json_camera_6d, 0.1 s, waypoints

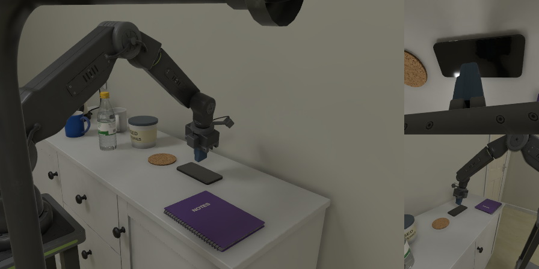R -4 67 1046, -4 83 56, 69 43 -58, 0. Camera 464, 3 -95 -32
{"arm": {"position": [-0.004, 0.067, 1.046], "rotation": [0.721, -0.360, 0.592, 0.692, 0.428, -0.582], "gripper": 0.000}}

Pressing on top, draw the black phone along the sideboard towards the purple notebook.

{"arm": {"position": [-0.006, 0.067, 1.061], "rotation": [0.721, -0.362, 0.591, 0.692, 0.427, -0.582], "gripper": 0.000}}
